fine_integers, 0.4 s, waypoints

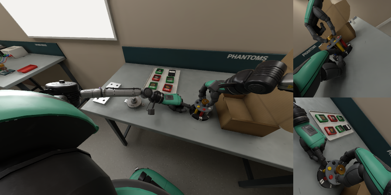R 507 0 942, -1 -1 -100, 77 64 -1, 27, tips 15 26 125, 24 68 125, 6 68 126, -10 40 66, -22 39 59. L 478 91 835, 22 -40 -89, -42 78 -46, 0, tips 33 -78 94, 30 -118 117, 5 -40 64, -10 -37 59, -22 -37 54. Base. Head 33 40. Camera 123 46 1294, 56 42 -72, 54 -84 -7
50712,37,94245,-13380,-28385,118,2714,1497,2559,12457,2417,6775,12540,623,6771,12580,-1027,4017,6589,-2171,3871,5934,47839,9089,83519,-7248,28497,-6930,0,3297,-7826,9440,3010,-11846,11725,526,-3991,6445,-998,-3738,5894,-2231,-3735,5436,0,0,0,5760,6979

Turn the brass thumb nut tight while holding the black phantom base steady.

51160,10,94073,-11698,-29114,-33,1018,1548,3412,12238,2287,6216,12468,623,6169,12388,-988,3983,6554,-2151,3865,5948,47628,9623,81159,-7209,28987,-5771,0,3305,-7786,9478,2643,-7745,12629,513,-3997,6515,-993,-3730,5940,-2193,-3720,5499,-2,7,0,5754,6980
